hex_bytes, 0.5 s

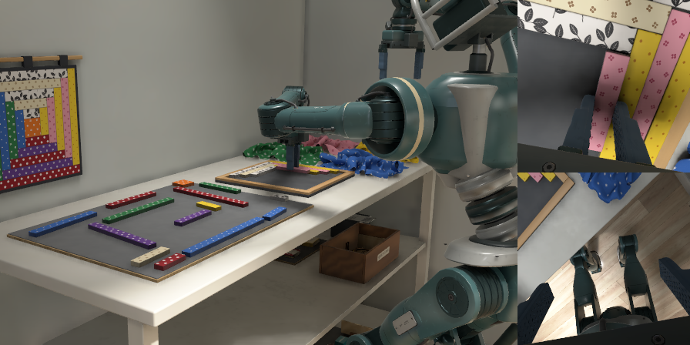R 395 108 1693, 0 100 0, 89 0 45, 110. L 108 388 1792, 0 100 -1, 54 0 84, 21. Base. Camera 419, 0 22 97, 100 -1 0

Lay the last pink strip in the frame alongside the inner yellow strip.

80080080080080080000081682280480E7FC7F8ABA800800800
